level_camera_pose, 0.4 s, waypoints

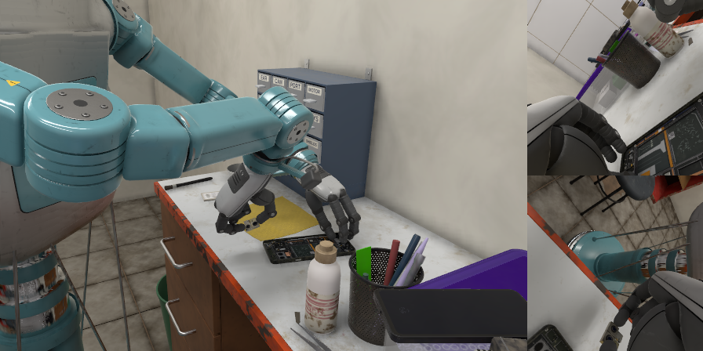R -16 335 646, 23 83 50, -91 37 -18, 11, tips 18 28 107, 18 64 108, 6 44 63. L 144 373 689, 32 93 -19, -51 34 79, 23, tips 15 -28 124, 21 -65 125, 4 -65 125. Camera 398, 0 35 94, 100 -1 0
R496584411523583550409537482011t500500500i500500500m500500500 L536593422532593481449534579023t500500500i500500500m500500500

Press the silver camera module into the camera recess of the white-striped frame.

R502586412538587532410526536000t500505497i501493497 L536594423532593481449534579026t500504501
